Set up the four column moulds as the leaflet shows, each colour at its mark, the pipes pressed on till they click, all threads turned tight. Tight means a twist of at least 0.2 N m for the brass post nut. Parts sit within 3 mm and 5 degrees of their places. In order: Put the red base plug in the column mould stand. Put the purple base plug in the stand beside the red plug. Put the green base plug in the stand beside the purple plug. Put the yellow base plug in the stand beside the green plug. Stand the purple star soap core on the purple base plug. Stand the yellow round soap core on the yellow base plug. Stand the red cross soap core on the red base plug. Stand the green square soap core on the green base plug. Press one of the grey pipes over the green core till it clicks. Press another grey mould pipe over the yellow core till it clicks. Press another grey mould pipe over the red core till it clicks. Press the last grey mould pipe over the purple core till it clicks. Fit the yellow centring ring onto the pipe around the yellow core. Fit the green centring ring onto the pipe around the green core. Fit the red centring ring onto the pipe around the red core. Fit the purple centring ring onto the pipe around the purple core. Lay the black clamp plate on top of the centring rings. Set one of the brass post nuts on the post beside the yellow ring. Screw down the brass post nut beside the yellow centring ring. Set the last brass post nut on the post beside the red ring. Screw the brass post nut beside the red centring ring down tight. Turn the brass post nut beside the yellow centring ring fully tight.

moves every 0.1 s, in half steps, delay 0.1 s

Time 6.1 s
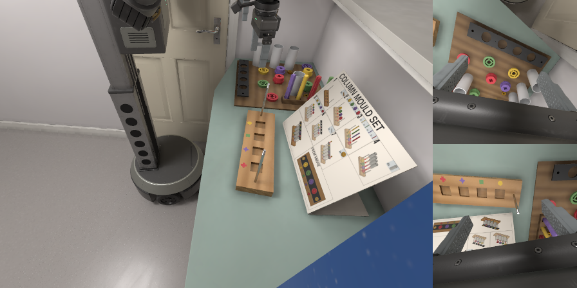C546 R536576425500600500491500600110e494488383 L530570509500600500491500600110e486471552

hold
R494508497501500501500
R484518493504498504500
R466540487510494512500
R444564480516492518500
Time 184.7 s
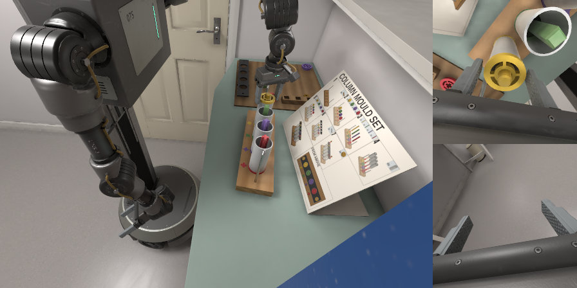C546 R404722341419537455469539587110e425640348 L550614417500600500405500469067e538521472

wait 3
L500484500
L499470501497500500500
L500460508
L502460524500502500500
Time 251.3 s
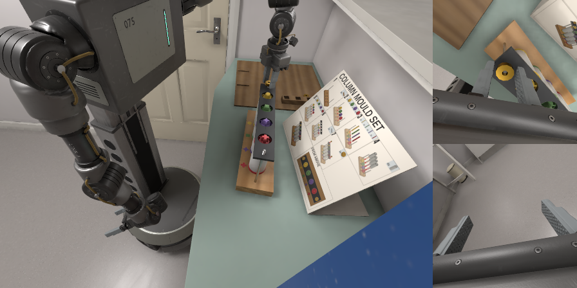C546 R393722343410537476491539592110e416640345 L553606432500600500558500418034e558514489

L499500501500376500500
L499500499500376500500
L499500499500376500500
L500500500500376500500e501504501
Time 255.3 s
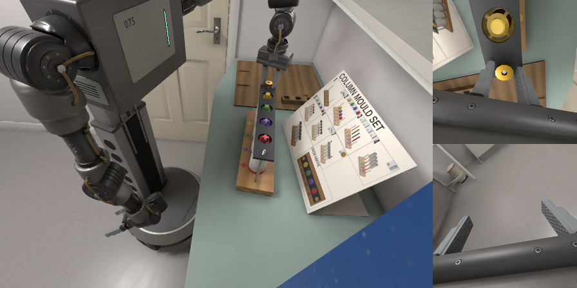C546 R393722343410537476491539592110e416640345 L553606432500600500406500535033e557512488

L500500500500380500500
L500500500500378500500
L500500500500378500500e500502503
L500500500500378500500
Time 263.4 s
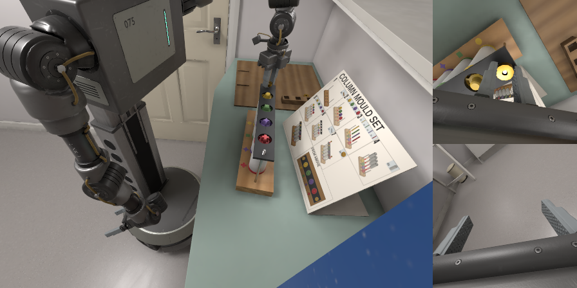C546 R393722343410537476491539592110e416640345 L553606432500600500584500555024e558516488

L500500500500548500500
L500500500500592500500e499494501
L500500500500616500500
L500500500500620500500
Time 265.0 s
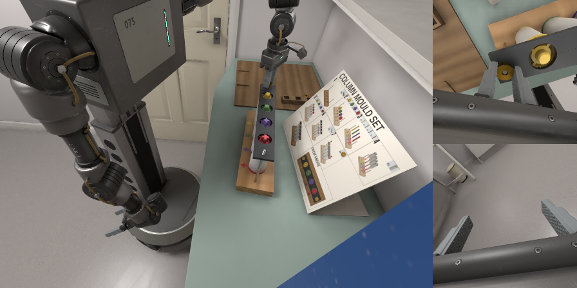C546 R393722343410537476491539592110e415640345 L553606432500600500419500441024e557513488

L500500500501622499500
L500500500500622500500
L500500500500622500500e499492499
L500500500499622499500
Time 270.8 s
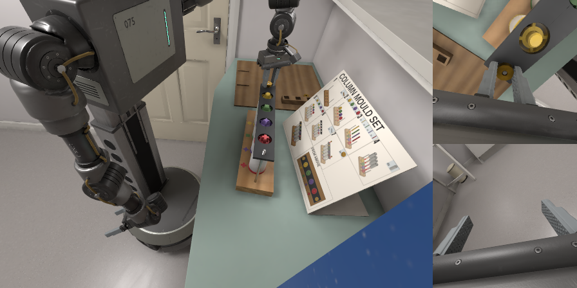C546 R393722343410537476491539592110e415640345 L553607432500600500400500501024e557512487

L499500501500622500500
L499500501500622500500e499494499
L500500500500612500510
L500500500500574500509
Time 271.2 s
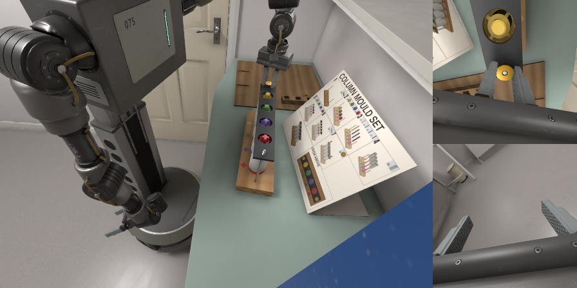C546 R393722343410537476491539592110e416640345 L553607432500600500428500569024e557512487

hold
hold
L500500500500492500500
L500498500500452500500
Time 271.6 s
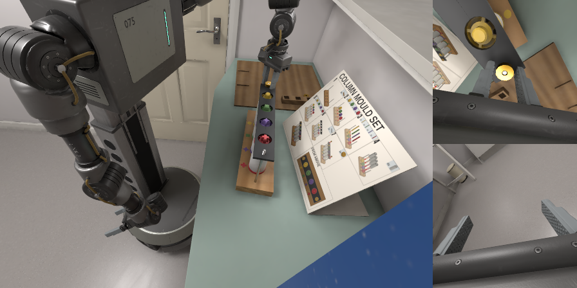C546 R393722343410537476491539592110e416640345 L553607432500600500445500583033e557512487

L500498500500408500500e500500503
L500500500500386500500
L500500500500380500500
L500500500500378500500e500502500
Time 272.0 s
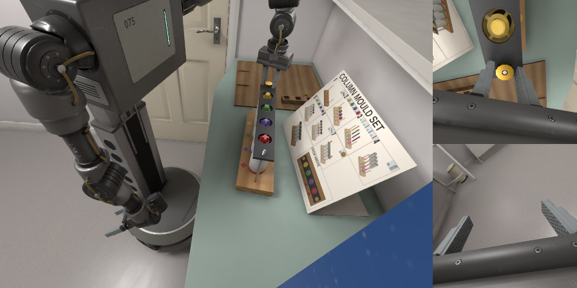C546 R393722343410537476491539592110e416640345 L553607432500600500406500535033e557513488

L500500500500378500500
L500500500500378500500
L499500501500378500500e501502501
L500500500500378500500
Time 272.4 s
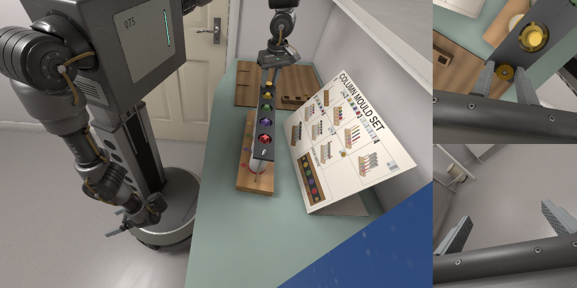C546 R393722343410537476491539592110e416640345 L553607432500600500412500452033e557513488

L500500500500378500500
L499500499500378500500e500504500
L500500500500378500500
L500498500500378500500
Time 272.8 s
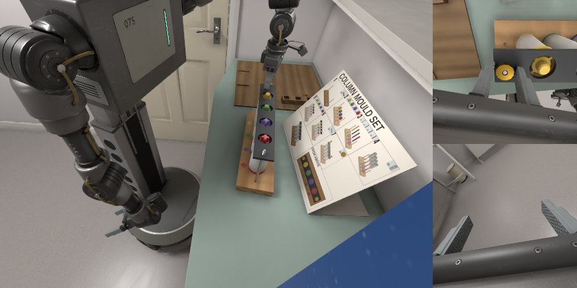C546 R393722343410537476491539592110e415640345 L553607432500600500479500402033e558514488

L500498500500378500500e500500500
L500500500500378500500
L500502500500378500500
L500500500500380500500e501502499
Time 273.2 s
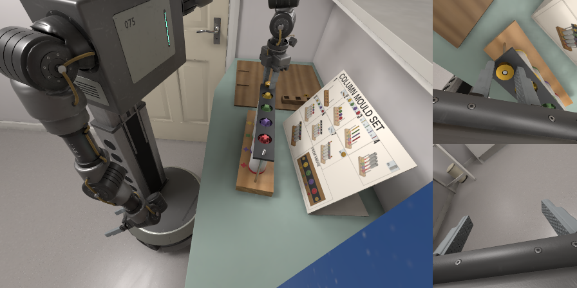C546 R393722343410537476491539592110e415640345 L553607432500600500560500420033e558515488

L500500500500380500500
L500500500500378500500
L499500499499378501500e500502500
L500500500499378501500
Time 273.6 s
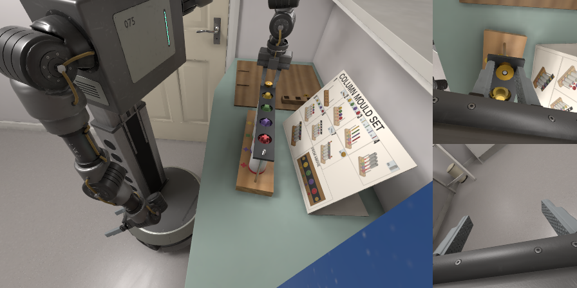C546 R393722343410537476491539592110e416640345 L553607432500600500600500493033e558515488

L500500500500386500489
L499500501500428500500
L500498500500470500500
hold
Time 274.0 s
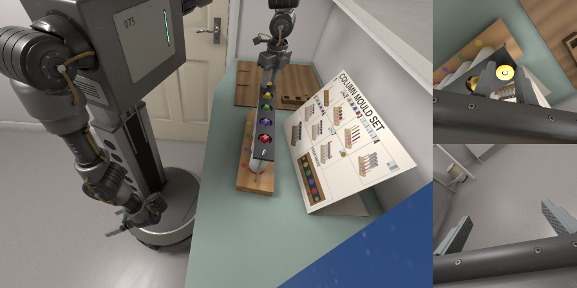C546 R393722343410537476491539592110e416640345 L553607432500600500584500554024e558516489

L500500500500500500496
hold
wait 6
L500502500500548500500
L500502500500596500500e499494499
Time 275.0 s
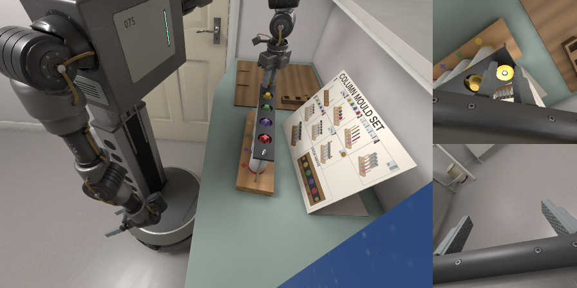C546 R393722343410537476491539592110e416640345 L553607432500600500589500545024e558516489

L500502500500618500500
L500502500500620500500
L500502500500620500500e499496499
L500502500500622500500
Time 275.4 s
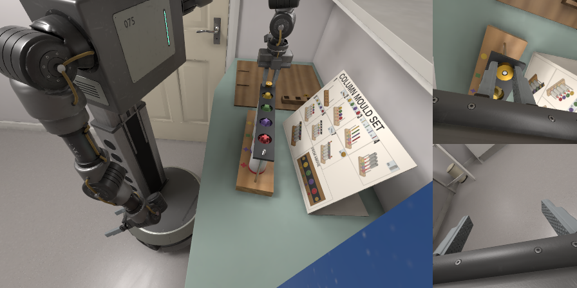C546 R393722343410537476491539592110e416640345 L553607432500600500596500474024e558515488

L500502500500622500500
L500502500500622500500
L500502500500622500500e498494496
L500502500500622500500
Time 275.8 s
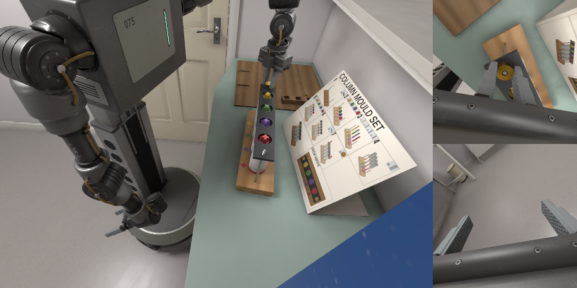C546 R393722343410537476491539592110e416640345 L553607432500600500544500410024e558514488

L500502500500622500500
L500502500499622499500e497496497
L500502500499620499500
L500502500500620500500
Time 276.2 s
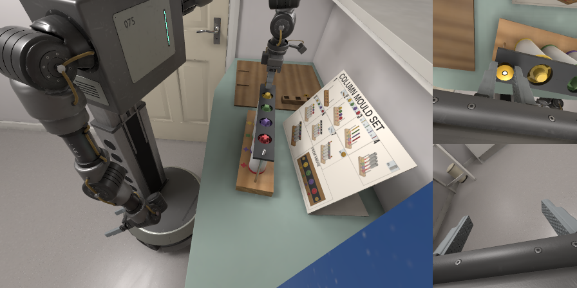C546 R393722343410537476491539592110e416640345 L553607432500600500460500408024e557513488

L500502500500622500500
L500502500500622500500e498494496
L500502500500622500500
L500502500500620500500
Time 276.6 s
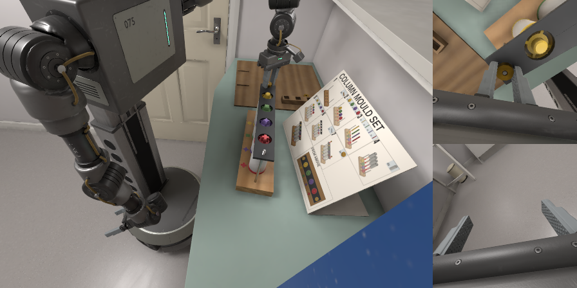C546 R393722343410537476491539592110e416640345 L553607432500600500402500480024e557512487

L500502500499622499500
L500502500499622499500e497494497
L500502500500620500500
L500502500501614499510
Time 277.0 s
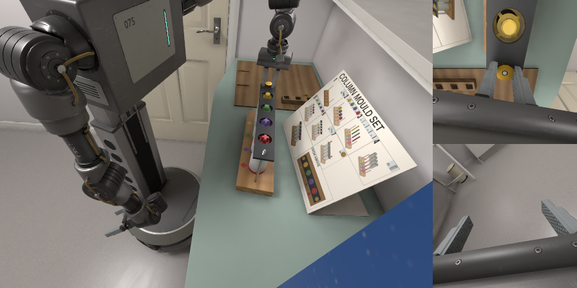C546 R393722343410537476491539592110e416640345 L553607432500600500415500552024e557512487

L500502500501574499509
L500502500500532500500
hold
hold
